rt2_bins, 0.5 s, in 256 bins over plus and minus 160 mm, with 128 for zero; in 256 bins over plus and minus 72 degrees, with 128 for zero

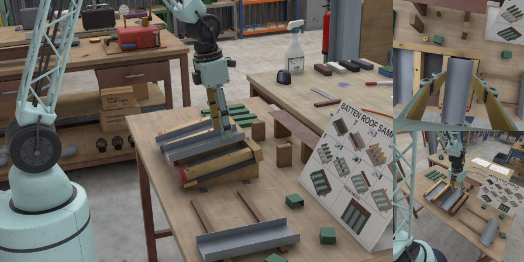R 497 -368 173, 7 -11 -99, -72 -69 2, 85. Base. Camera -902 -1069 816, 80 46 -38, 47 -88 -6

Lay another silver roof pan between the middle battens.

0 183 178 122 125 125 128 145 128 128 128
